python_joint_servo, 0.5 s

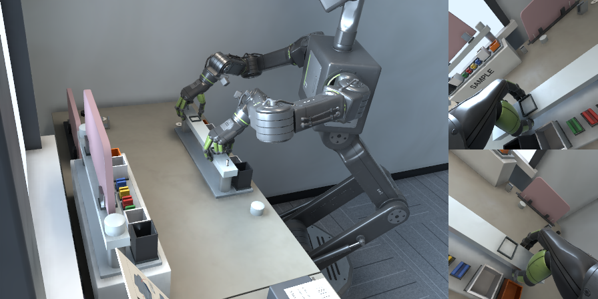R joints 50 36 -53 113 40 -83 39, 493 -108 102, 0 -1 -100, 94 34 -1, 49, tips 15 15 125, 23 78 126, 6 79 125, -10 43 56, -22 42 51. L joints 94 41 -111 134 46 -91 117, 398 152 100, 0 0 -100, -94 -33 0, 42, tips 15 -17 124, 23 -74 125, 6 -74 125, -10 -43 56, -22 -42 51. Torso joints 357. Base. Camera 508 1351 879, -9 -84 -53, -99 4 10
right.servo_j([0.871, 0.621, -0.917, 1.973, 0.690, -1.447, 0.674])
right.gripper.move(0.049)
right.move_thumb(0.015, 0.015, 0.125)
right.move_index(0.023, 0.078, 0.126)
right.move_middle(0.006, 0.079, 0.125)
right.move_ring(-0.010, 0.043, 0.056)
right.move_little(-0.022, 0.042, 0.051)
left.servo_j([1.641, 0.721, -1.930, 2.336, 0.803, -1.589, 2.041])
left.gripper.move(0.042)
left.move_thumb(0.015, -0.017, 0.124)
left.move_index(0.023, -0.074, 0.125)
left.move_middle(0.006, -0.074, 0.125)
left.move_ring(-0.010, -0.043, 0.056)
left.move_little(-0.022, -0.042, 0.051)
torso.move(0.357)
base.move(0.000, 0.000, 0.000)

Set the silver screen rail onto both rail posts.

right.servo_j([0.889, 0.618, -0.909, 1.981, 0.709, -1.471, 0.675])
right.gripper.move(0.058)
right.move_thumb(0.015, 0.010, 0.124)
right.move_index(0.024, 0.083, 0.126)
right.move_middle(0.006, 0.083, 0.125)
right.move_ring(-0.010, 0.041, 0.062)
right.move_little(-0.021, 0.040, 0.057)
left.servo_j([1.640, 0.723, -1.932, 2.336, 0.803, -1.587, 2.039])
left.gripper.move(0.027)
left.move_thumb(0.016, -0.053, 0.113)
left.move_index(0.021, -0.056, 0.121)
left.move_middle(0.006, -0.056, 0.119)
left.move_little(-0.021, -0.042, 0.051)
